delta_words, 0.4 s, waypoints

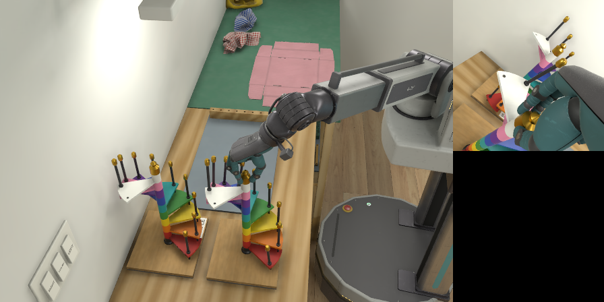R 15 820 810, -1 100 -1, -99 0 11, 16, tips 16 32 121, 24 60 122, 5 65 122, -8 29 64, -17 31 56. Base. Camera 1966, -3 67 74, 100 4 0

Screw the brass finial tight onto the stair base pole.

R right 1 away 2 cw 3 close 15t503517494i498492498m500491497r500500499l501499501 B500500500
